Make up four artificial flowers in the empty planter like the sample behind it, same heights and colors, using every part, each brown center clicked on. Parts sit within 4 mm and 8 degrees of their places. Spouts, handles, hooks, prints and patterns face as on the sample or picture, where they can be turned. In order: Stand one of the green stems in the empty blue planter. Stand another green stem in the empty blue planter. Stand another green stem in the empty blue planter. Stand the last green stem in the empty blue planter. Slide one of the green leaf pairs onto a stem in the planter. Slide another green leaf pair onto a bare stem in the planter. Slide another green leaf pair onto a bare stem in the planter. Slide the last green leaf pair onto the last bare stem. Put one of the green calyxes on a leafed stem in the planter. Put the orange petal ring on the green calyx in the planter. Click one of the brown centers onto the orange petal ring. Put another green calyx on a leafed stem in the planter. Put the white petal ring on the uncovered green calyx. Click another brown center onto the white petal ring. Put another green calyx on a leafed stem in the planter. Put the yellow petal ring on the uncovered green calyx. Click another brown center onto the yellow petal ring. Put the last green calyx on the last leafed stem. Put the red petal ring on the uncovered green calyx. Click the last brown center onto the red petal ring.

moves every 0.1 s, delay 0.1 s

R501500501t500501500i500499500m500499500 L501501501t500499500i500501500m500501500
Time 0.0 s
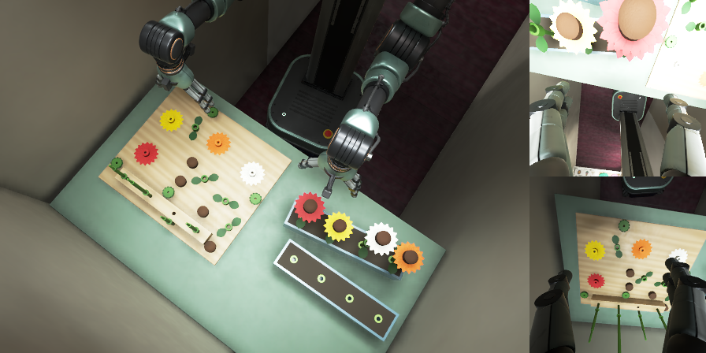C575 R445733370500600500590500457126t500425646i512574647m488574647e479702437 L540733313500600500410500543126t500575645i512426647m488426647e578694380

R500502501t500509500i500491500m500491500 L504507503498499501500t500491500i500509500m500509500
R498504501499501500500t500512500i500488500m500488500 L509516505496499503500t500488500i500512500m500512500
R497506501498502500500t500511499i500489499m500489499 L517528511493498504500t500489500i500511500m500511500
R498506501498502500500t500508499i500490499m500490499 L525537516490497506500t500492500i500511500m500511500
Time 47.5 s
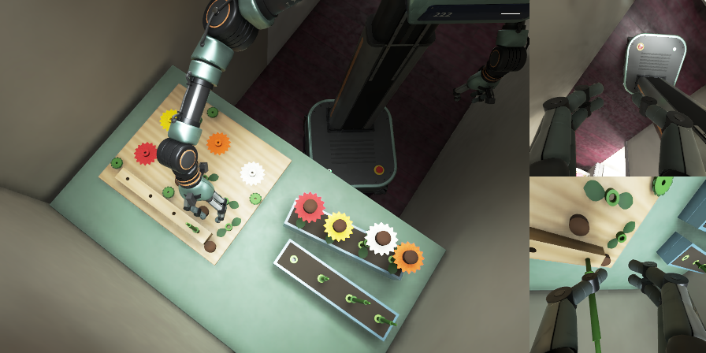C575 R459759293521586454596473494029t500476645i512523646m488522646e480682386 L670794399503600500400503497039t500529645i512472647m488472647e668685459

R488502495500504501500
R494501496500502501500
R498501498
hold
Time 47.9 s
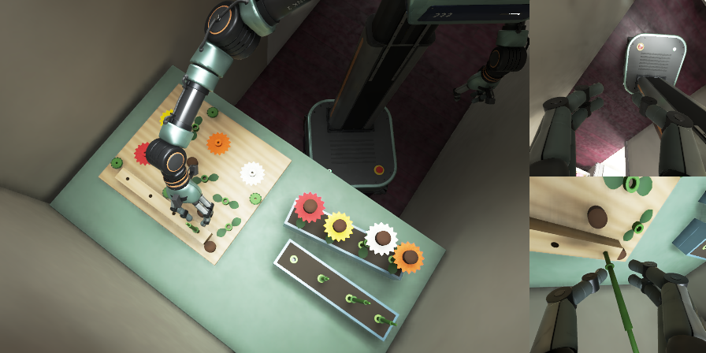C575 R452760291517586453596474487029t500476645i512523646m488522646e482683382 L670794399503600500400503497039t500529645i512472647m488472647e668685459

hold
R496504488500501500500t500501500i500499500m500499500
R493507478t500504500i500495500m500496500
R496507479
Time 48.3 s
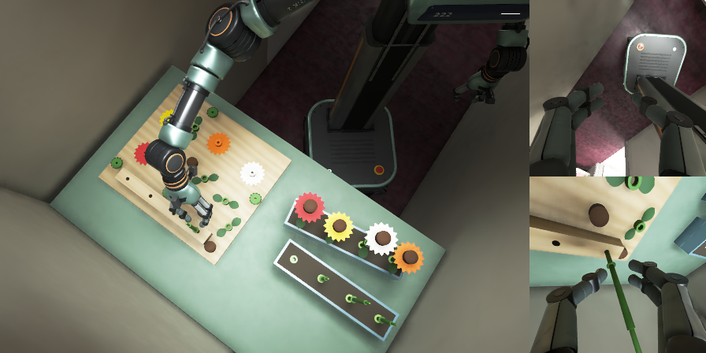C575 R451760290516586453596474486029t500477645i512523646m488522646e483684379 L670794399503600500400503497039t500529645i512472647m488472647e668685459

R498505488t500504500i500495500m500496500
R499502496t500504500i500495500m500496500
R500500500500500501500t500504500i500495500m500496500
Rt500504500i500495500m500496500
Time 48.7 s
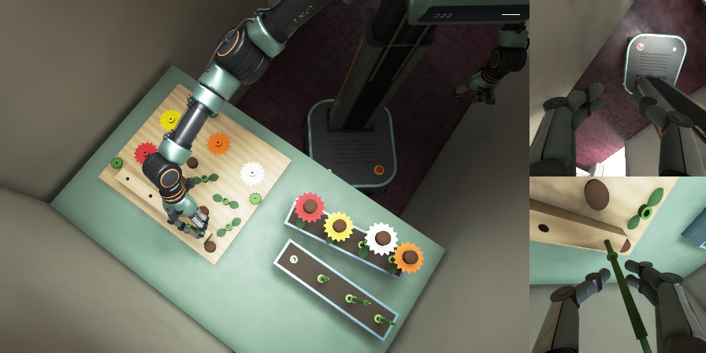C575 R450762283517586453595474486018t500482645i512517647m488518646e487685369 L670794398503600500400503497039t500529645i512472647m488472647e668685459

Rt500504500i500495500m500496500
Rt500504500i500495500m500496500
Rt500504500i500495500m500496500
Rt500504500i500495500m500496500
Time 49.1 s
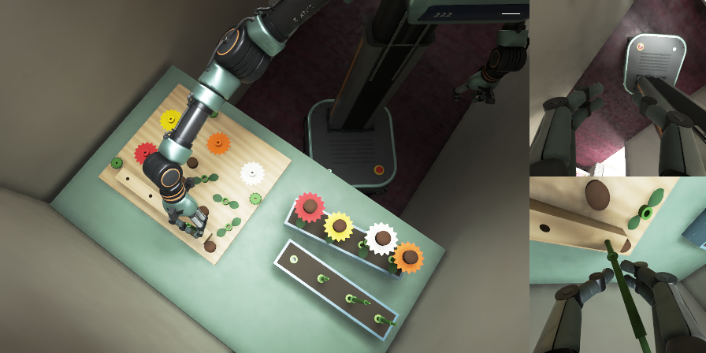C575 R450762283516587453596474486008t500487645i512511647m488513646e487685370 L670794399503600500400503497039t500529645i512472647m488472647e668685459

Rt500499501i500499500m500496501
Rm500496500
R500501500t500499500m500495500
Rt500504499i500497499m500499499
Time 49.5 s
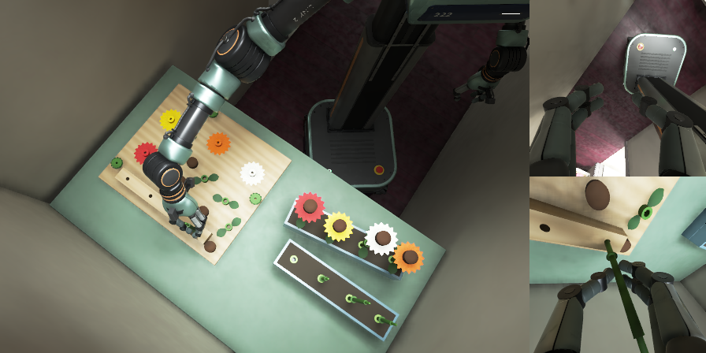C575 R450762283516587453596474486004t500487646i512510647m488508647e487685370 L670794399503600500400503497039t500529645i512472647m488472647e668685459

R500499500t500506498i500495498m500499499
R500491500t500504498
R500480500t500503499
R502469500500499500500
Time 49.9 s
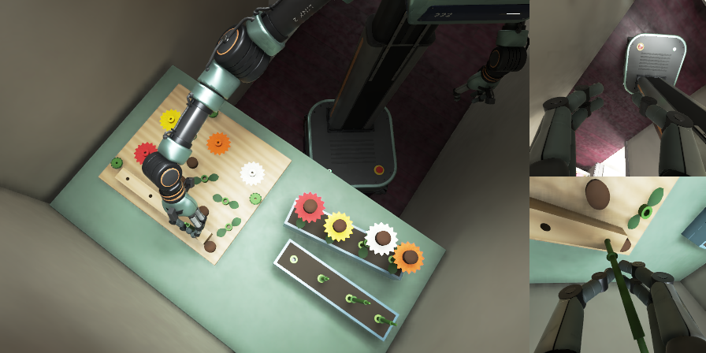C575 R450761283516587453596474486001t500489645i512509647m488506646e486685370 L670794399503600500400503497039t500529645i512472647m488472647e668685459

R506466499500497500500
R517471494500492500500
R530481489500487500500
R540489484500484500500
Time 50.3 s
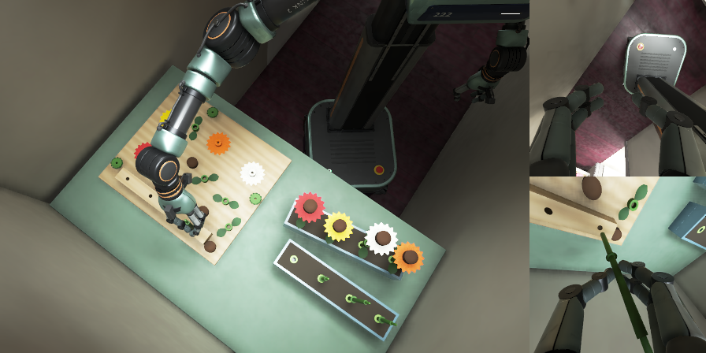C575 R453747282518587454596475491001t500489645i512509647m488506646e481680376 L670794399503600500400503497039t500529645i512472647m488472647e668685459

R545493482500483500500
R547495481500482500500
R548496481500481499500
R549498481500481499500
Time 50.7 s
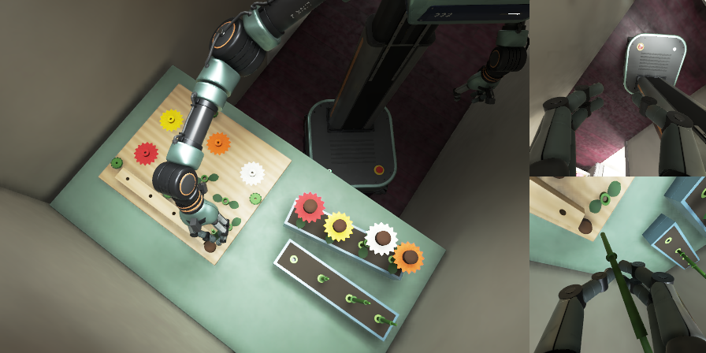C575 R471744275529587459596475514001t500489645i512509647m488506646e485684371 L670794399503600500400503497039t500529645i512472647m488472647e668685459

R548500482500482500500
R548502482499482500500
R546503482499483500500
R543504483500484500500t500503499m500499500
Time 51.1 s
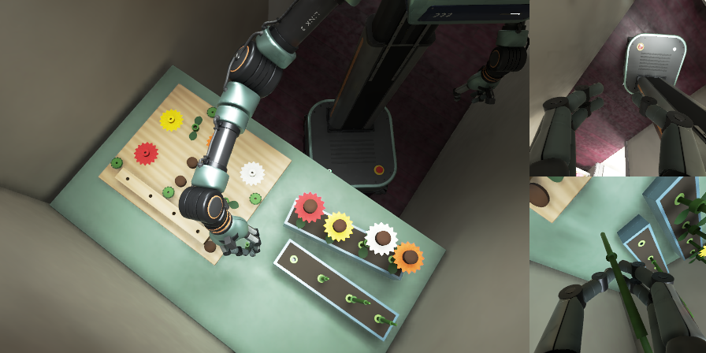C575 R491743268539586468588475540001t500489645i512509647m488506646e495689361 L670794399503600500400503497039t500529645i512472647m488472647e668685459

R537505485500486500500
R526504490500490500500i500495499
R515503495500495500500t500504499
R505502499500498500500i500494498
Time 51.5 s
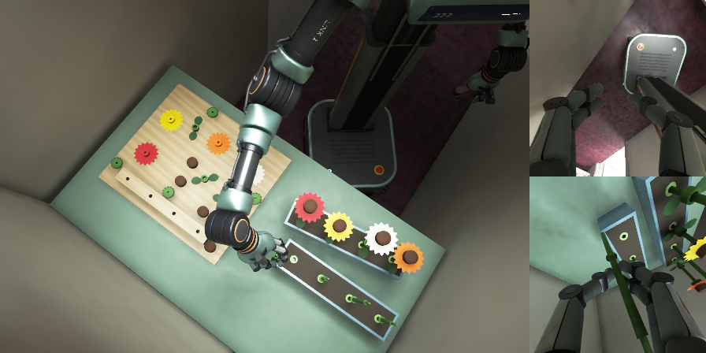C575 R507745262545586477578475557001t500489645i512509647m488505646e505691351 L670794399503600500400503497039t500529645i512472647m488472647e668685459

R501501500
Rt500504498
Rm500499499
hold
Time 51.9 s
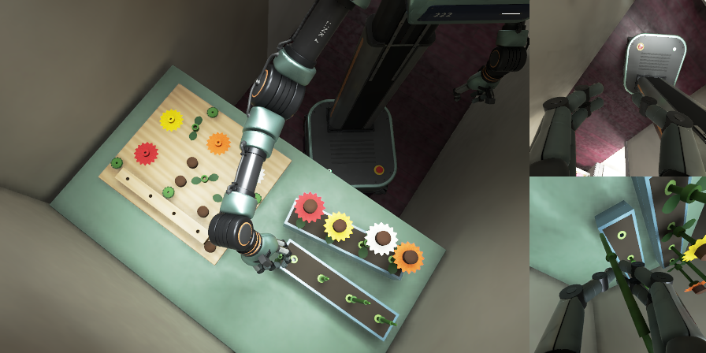C575 R508745261545586478577475558000t500489646i512509647m488505646e506691350 L670794399503600500400503497039t500529645i512472647m488472647e668685459

Ri500493497
hold
hold
hold
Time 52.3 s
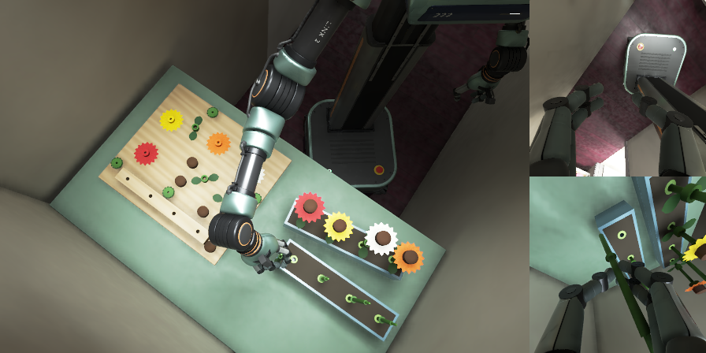C575 R508745261545586478577475558000t500489645i512508647m488504645e506691350 L670794399503600500400503497039t500529645i512472647m488472647e668685459

R519502503504500498500
R535503505508500497500t500505498
R532504505506500498500
R519504503
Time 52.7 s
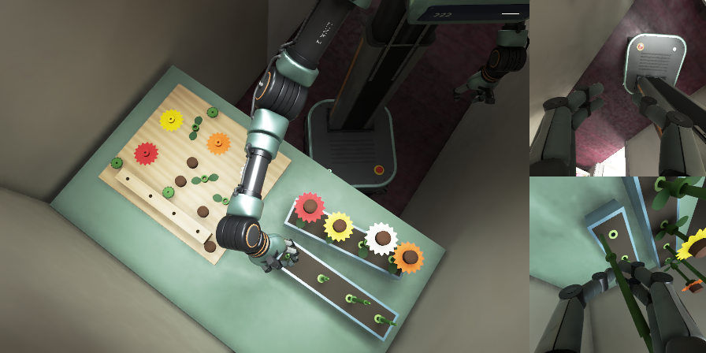C575 R515745262547586482577470556000t500489645i512508647m488504645e509693349 L670794399503600500400503497039t500529645i512472647m488472647e668685459

R508506502
R502507501
R500508500
R500508500
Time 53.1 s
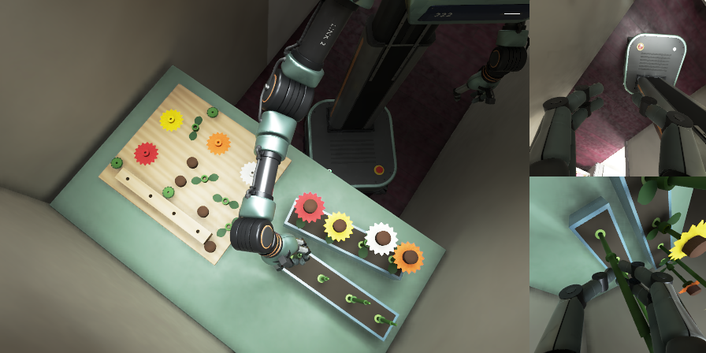C575 R520748263548586484577468556000t500490645i512508647m488504645e511695350 L670794399503600500400503497039t500529645i512472647m488472647e668685459

R501509500
R501512500
R500513501
R500512501
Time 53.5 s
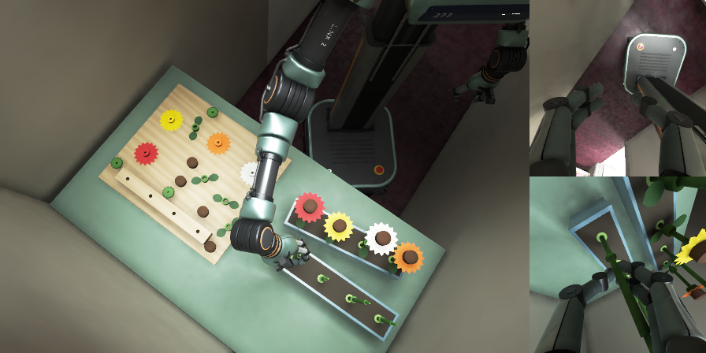C575 R520751263548586484577468556000t500490645i512508647m488504645e512695349 L670794399503600500400503497039t500529645i512472647m488472647e668685459

R500511500
R500510500
hold
hold
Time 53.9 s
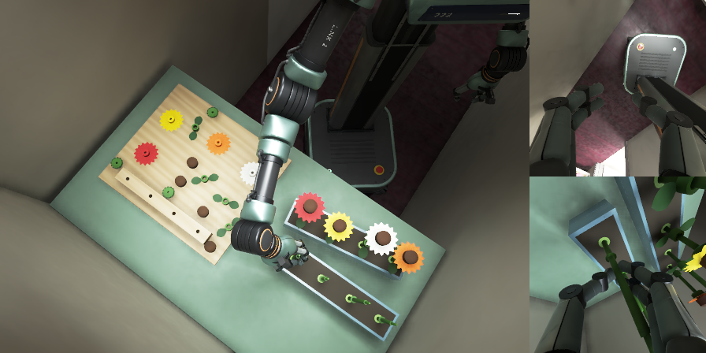C575 R520756263548586484577468556000t500490645i512508647m488504645e513695348 L670794399503600500400503497039t500529645i512472647m488472647e668685459

hold
R500502501t500502499i500496499
R500503500t500499500i500499500
Rt500498500i500501500m500502500
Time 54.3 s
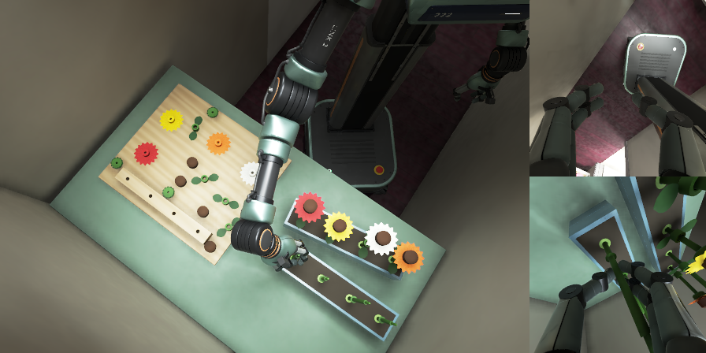C575 R520757263548586484577468556000t500489645i512509647m488504645e513695348 L670794399503600500400503497039t500529645i512472647m488472647e668685459

Rt500497500i500503500m500503500
Rt500496500i500504499m500505500
R500500502t500493500i500509500m500510501
R496498510t500485500i500516500m500518502
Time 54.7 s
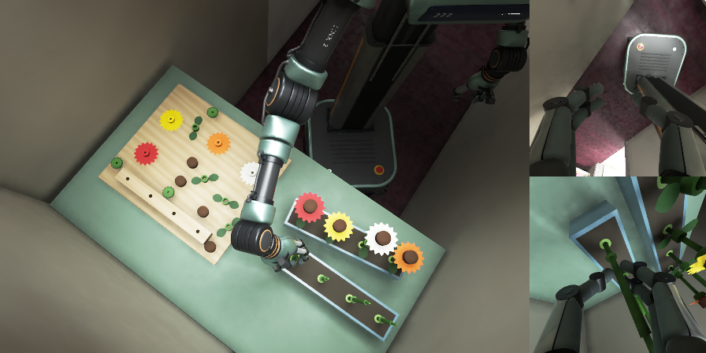C575 R520757263548586484577468556007t500485646i512512647m488508645e513695348 L670794399503600500400503497039t500529645i512472647m488472647e668685459

R490495519i500515500m500518502
R479496524499501500500t500491500m500513501
R470500524499501501500m500507500
R460506523498502502500
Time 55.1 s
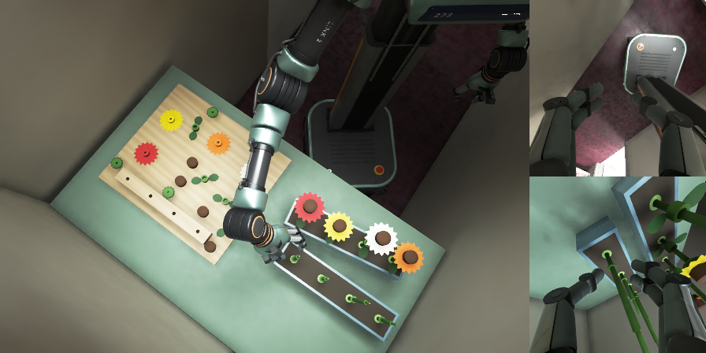C575 R514755271547587483577469555038t500471646i512527647m488526647e508697355 L670794399503600500400503497039t500529645i512472647m488472647e668685459

R454511523498503502500
R453515526498503502500
R456517529497503502500
R458520533497503503500
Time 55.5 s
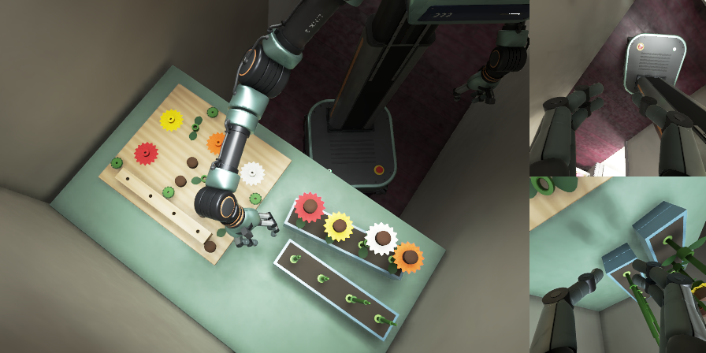C575 R495760280544587479580473553040t500471646i512528647m488528647e498694365 L670794399503600500400503497039t500529645i512472647m488472647e668685459

R462522536497503503500
R467523538497503503500
R469524540497503503500
R473524539497503503500
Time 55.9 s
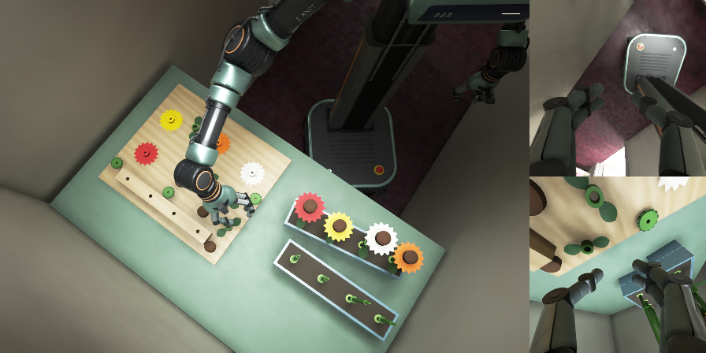C575 R479769296539588473584479551040t500471646i512528647m488528647e490691377 L670794399503600500400503497039t500529645i512472647m488472647e668685459

R475523537497503503500
R482518528498502502500
R489512516499502502500
R494508509
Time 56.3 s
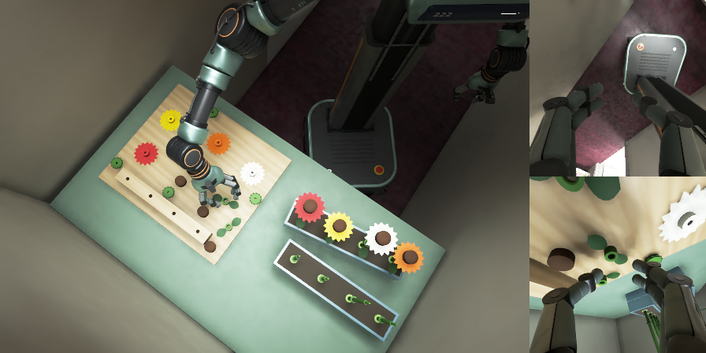C575 R469777309535588468586483548040t500471646i512528647m488528647e486689387 L670794399503600500400503497039t500529645i512472647m488472647e668685459

R497504504
hold
hold
hold
hold
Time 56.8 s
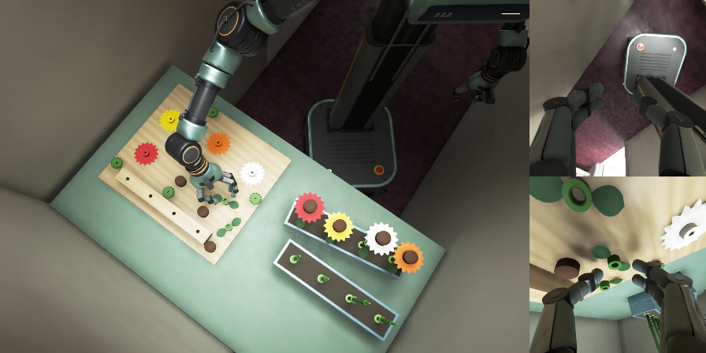C575 R468778311534588468586484548040t500471646i512528647m488528647e486689388 L670794399503600500400503497039t500529645i512472647m488472647e668685459

hold
R501501500
hold
R501501500
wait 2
R502508494500501500500t500505500i500495500m500496500
R504514489500502500500t500512500i500487500m500488500
R504515490t500512500i500487500m500488500
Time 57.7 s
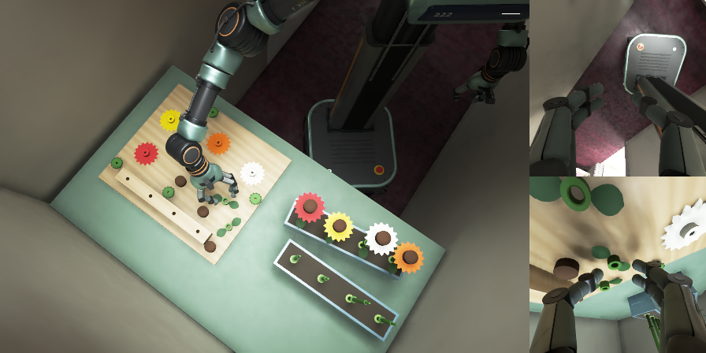C575 R468779310534588468587484547038t500472646i512527647m488527647e487690387 L670794399503600500400503497039t500529645i512472647m488472647e668685459

R502511496t500505500i500496500m500495500
R501506500t500505499i500496499m500497499
Rt500504500i500496500m500497500
Rt500503499i500497499m500498499
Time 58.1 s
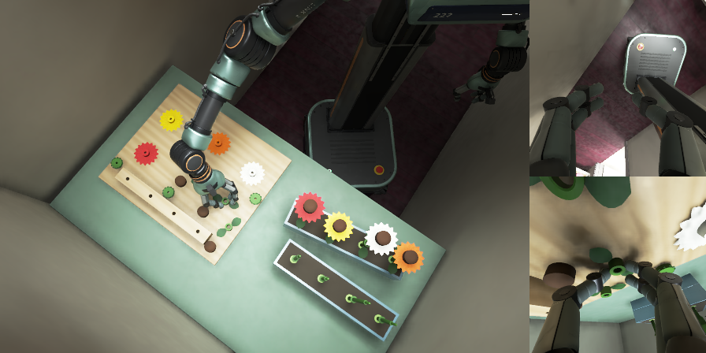C575 R469784307534588467587484546018t500482646i512517647m488518646e490693382 L670794399503600500400503497039t500529645i512472647m488472647e668685459

Rt500505498i500495498m500496499
Rt500508496i500493497m500495498
Rt500507497
Ri500491497m500497499
